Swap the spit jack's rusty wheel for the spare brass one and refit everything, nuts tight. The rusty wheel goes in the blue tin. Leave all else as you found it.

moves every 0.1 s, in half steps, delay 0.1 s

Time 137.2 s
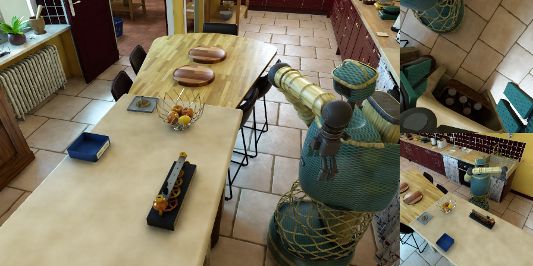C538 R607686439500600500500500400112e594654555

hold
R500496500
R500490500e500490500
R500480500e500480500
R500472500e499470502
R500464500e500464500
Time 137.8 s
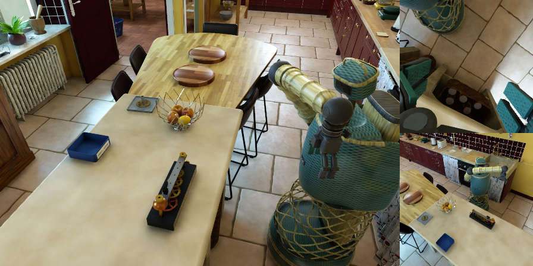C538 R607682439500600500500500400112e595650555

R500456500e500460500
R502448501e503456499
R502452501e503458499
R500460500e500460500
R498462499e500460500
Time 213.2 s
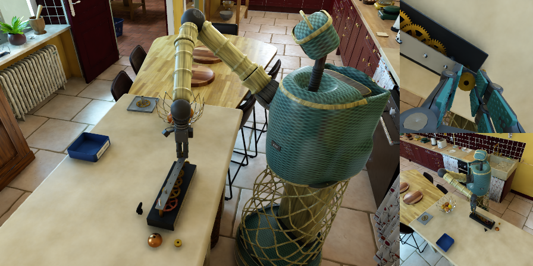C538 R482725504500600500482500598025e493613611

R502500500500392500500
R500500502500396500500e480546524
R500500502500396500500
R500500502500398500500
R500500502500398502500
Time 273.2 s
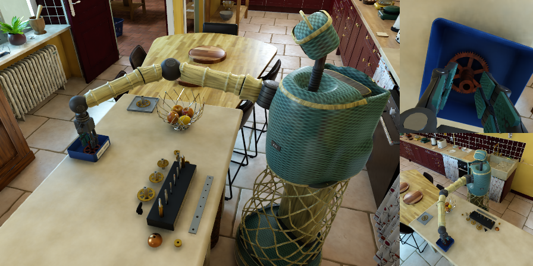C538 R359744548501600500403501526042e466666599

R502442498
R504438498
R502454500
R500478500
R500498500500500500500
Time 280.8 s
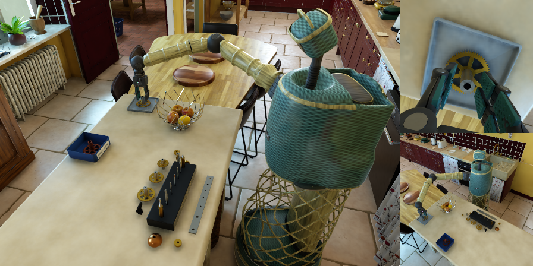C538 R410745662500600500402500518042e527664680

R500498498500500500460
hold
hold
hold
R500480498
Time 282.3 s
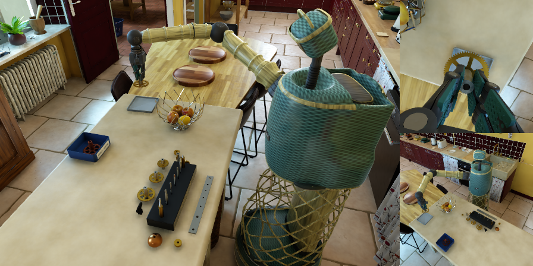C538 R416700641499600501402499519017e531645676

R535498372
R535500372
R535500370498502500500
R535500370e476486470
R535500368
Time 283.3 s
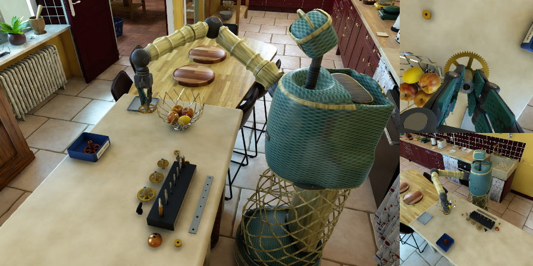C538 R435701571500600500402500521017e519632656

R535502370
R535500372498502500500
R535500370
R537502372
R535500372500502500500
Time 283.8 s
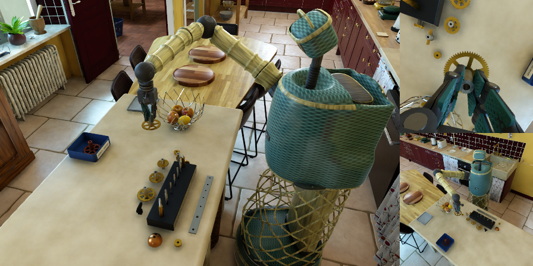C538 R444702536500600500403500523017e509625635

R535500370
R535500374
R535500374
R535500372498502500500
R535502372
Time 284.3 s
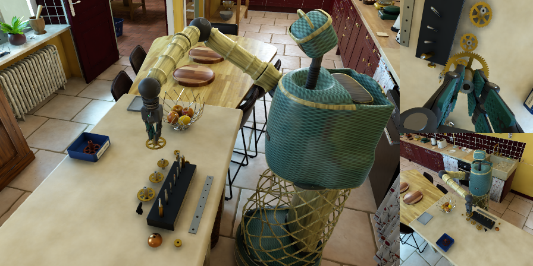C538 R454702501501600500403500524017e502621608

R535502372
R533500374498502502500
R535500374
R535500376
R532500380
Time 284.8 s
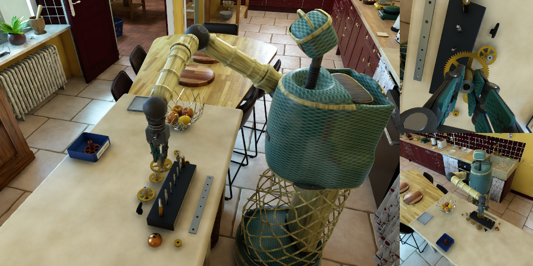C538 R463703466500600500403500525017e499621578

R527500398500502500500
R521500421
R513498453
R505498482
hold
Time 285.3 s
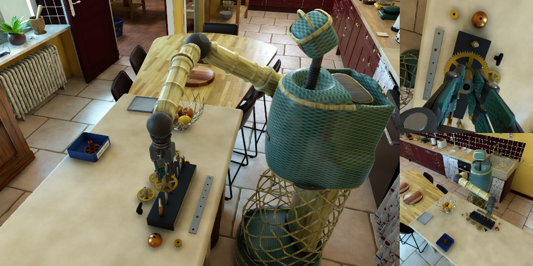C538 R468703447500600501404500526017e500622561

hold
hold
hold
R498498502
hold
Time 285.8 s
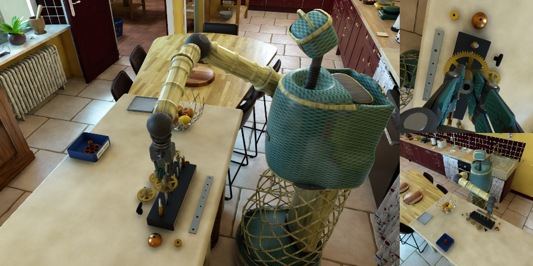C538 R468703448500600500403500526017e500622561

hold
hold
R498516504500502500500
R495532508
R498526506498502500500
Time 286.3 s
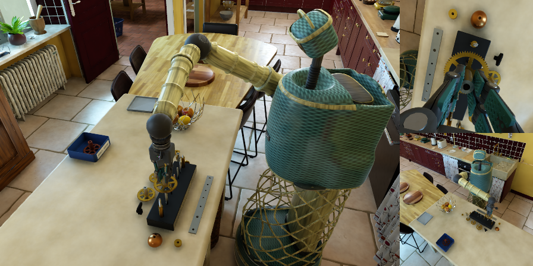C538 R467707449500600500404500527017e499624562

hold
hold
hold
R500510498
R498520498
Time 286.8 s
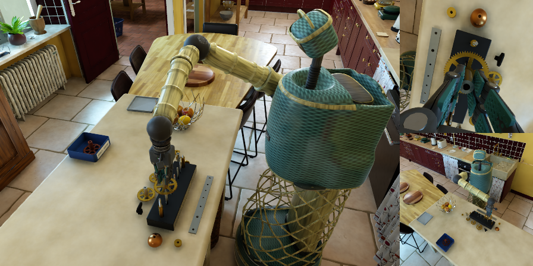C538 R467709449500600499404500528017e498625562

R500522500
R502516500
R500506500
R500500500
hold
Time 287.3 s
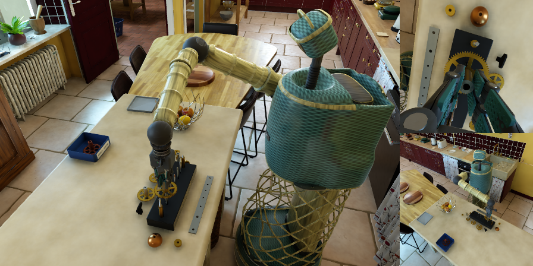C538 R467713449500600499404500528017e497627562

hold
R500520500
R500542500
R500554500
R502554498
R502554498
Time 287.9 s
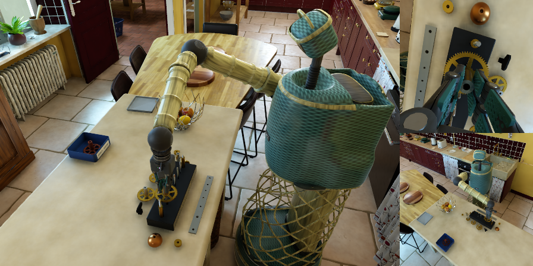C538 R467722449500600500404500528017e495631561

R502552498
R502542498
R500526498
R502510498500500500500
hold
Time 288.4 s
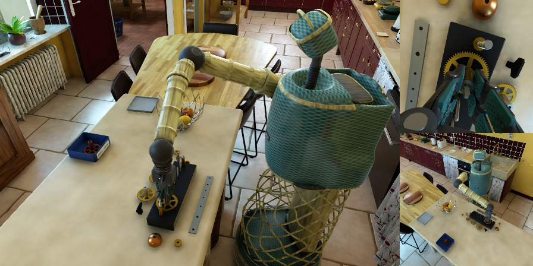C538 R467734449500600500404500528017e493636559

hold
R500498498500500500525
hold
hold
hold
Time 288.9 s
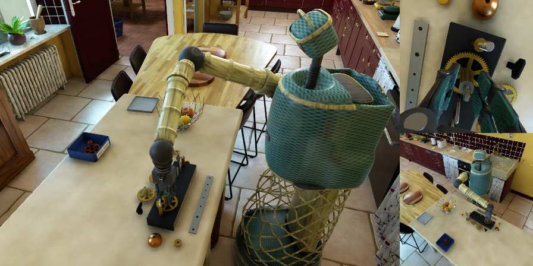C538 R467734448500600500404500528042e493636559

R500496502
R502472502
R500444502
R491420507
R479412517
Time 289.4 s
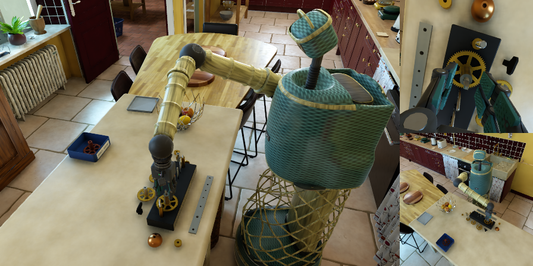C538 R466723449500600500404500528042e495632562

R455428535
R432452553e499488540
R421486565
R419516565500498500500
R434552554
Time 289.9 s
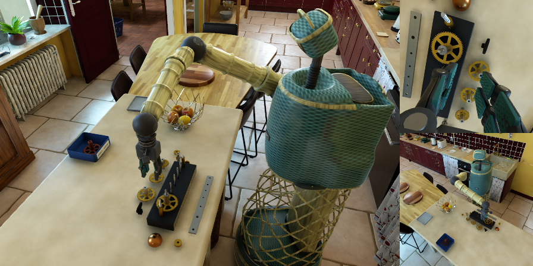C538 R449714463500600499404501527042e493631573

R449572539
R473574520
R491558507
R500532502
hold
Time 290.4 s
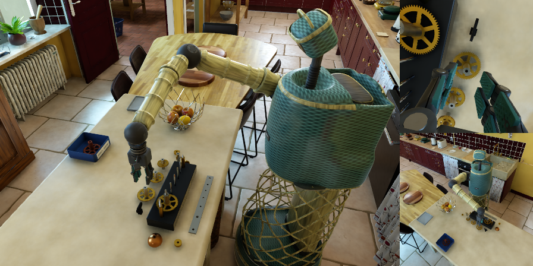C538 R441730469500600500404500527042e489640575

hold
hold
R500522498500498500495
R500544498
R500556500502498500500
R500556500
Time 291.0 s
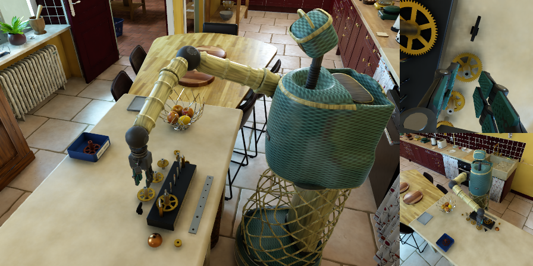C538 R441736469500600500403500526037e488644574

R502548500500498500500
R500536500
R500520500
hold
hold
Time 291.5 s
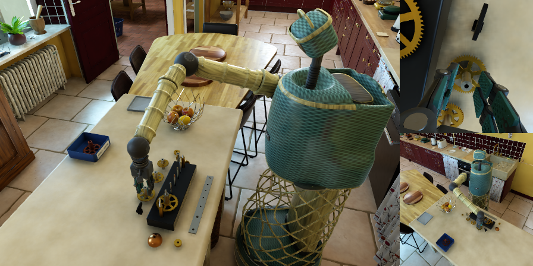C538 R442746469500600500403500525037e486648573

hold
R500500500500500500463
R498500500
hold
hold
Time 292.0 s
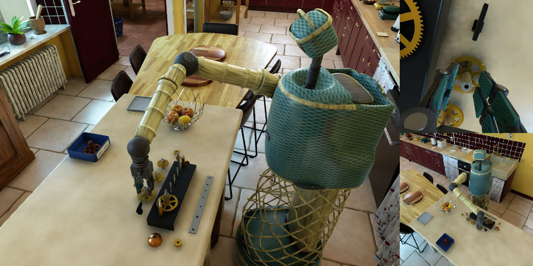C538 R441746469500600500403500525037e486648573

hold
hold
hold
hold
R500494500
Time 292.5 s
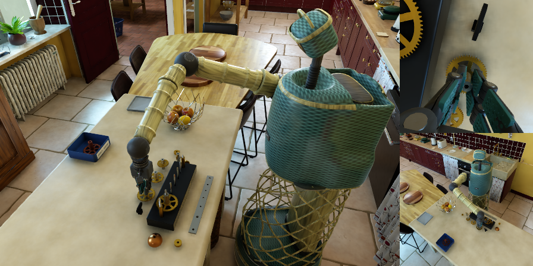C538 R441746469500600500403500525012e486648573

R500468500
R504434498
R514406497e519446509
R528396496e523438510
R549404489500502500500e525440510
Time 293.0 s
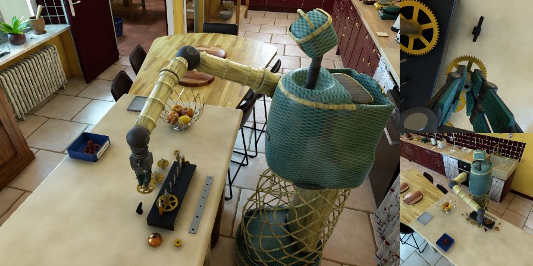C538 R444728468500600500403500525012e490638575

R569420483e528442506
R586440478500502500500
R596456477
R584474480500502498500
R561484484500502498500
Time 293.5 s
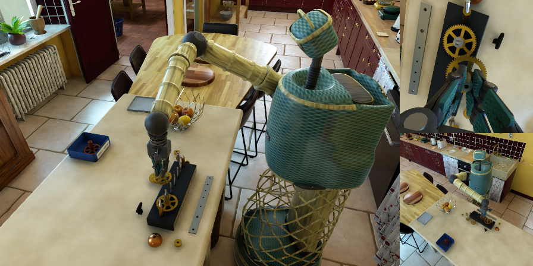C538 R466713463499600500404499527012e497624576

R533494492
hold
hold
R500500500
hold
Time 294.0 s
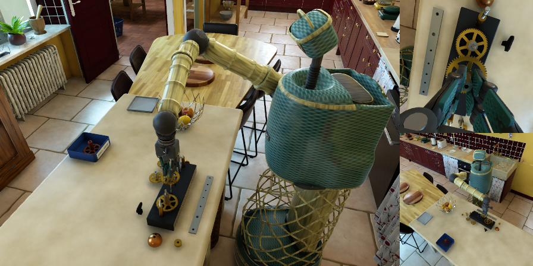C538 R471712462500600500404500527012e498623575

hold
R500510500
R500522500
R502524498
R502518498
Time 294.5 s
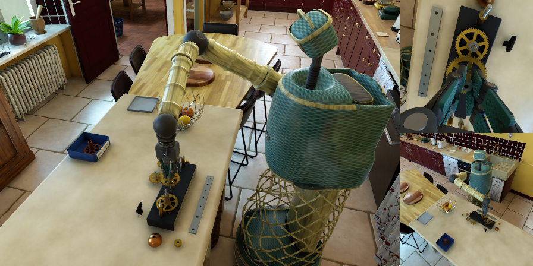C538 R471716462500600500404500527012e497624575

R502508500
hold
hold
R500524500
R500550498
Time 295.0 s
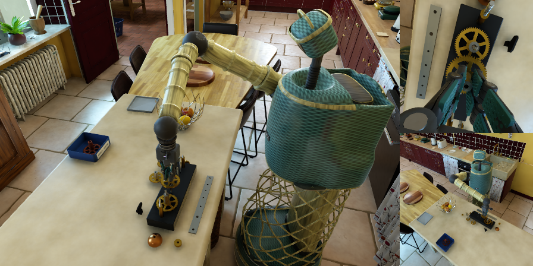C538 R471719462500600500404500527012e496626574

R500562498
R502558498
R502546498
R502532498
R502516498
